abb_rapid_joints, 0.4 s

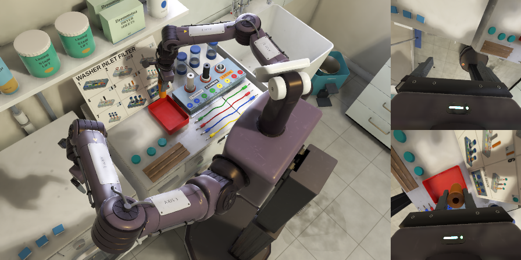R joints 95 29 -104 74 -70 10 77, 598 -135 197, 9 15 -98, 87 -50 0, 34. L joints -22 128 21 109 -72 30 129, 438 368 325, 0 0 -100, 0 -100 0, 110. Torso joints 850. Base. Camera -34 510 1320, 28 -43 -86, -79 -61 5
T_ROB_R: MoveAbsJ [95.4,28.8,-103.7,74.2,-70.3,9.7,76.7], vmax, fine, tool0;
T_ROB_R: g_MoveTo 34.1;
T_ROB_L: MoveAbsJ [-22.2,127.5,21.1,109.4,-71.7,30.1,128.7], vmax, fine, tool0;
T_ROB_L: g_MoveTo 110.0;
Set_torso [850.2];
Set_base [0.0,0.0,0.0];

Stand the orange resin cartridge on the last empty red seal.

T_ROB_R: MoveAbsJ [100.1,42.1,-105.8,79.3,-72.8,13.0,65.9], vmax, fine, tool0;
T_ROB_R: g_MoveTo 24.9;
T_ROB_L: MoveAbsJ [-22.8,127.3,21.0,109.6,-71.1,29.4,128.9], vmax, fine, tool0;
Set_torso [855.9];
Set_base [-0.1,0.1,0.0];
